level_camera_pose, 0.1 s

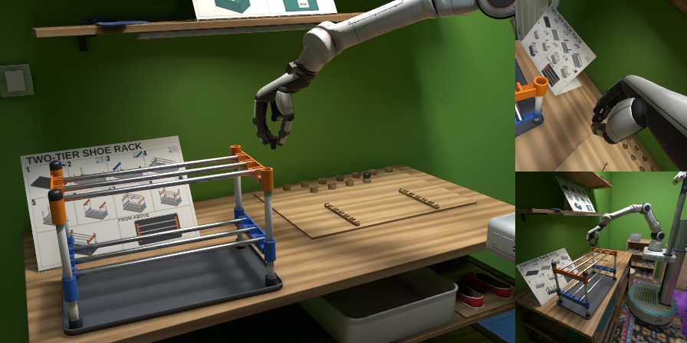R 31 334 1412, -5 100 0, -77 -4 64, 18, tips 22 45 176, 34 85 178, 9 83 178, -14 61 80, -31 60 72. Base. Camera 602, -1 29 96, 100 4 0
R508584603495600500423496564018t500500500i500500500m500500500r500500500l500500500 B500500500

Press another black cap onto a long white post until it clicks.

R500578594495600499422496562003t500507498i499497500m500496499l501500500
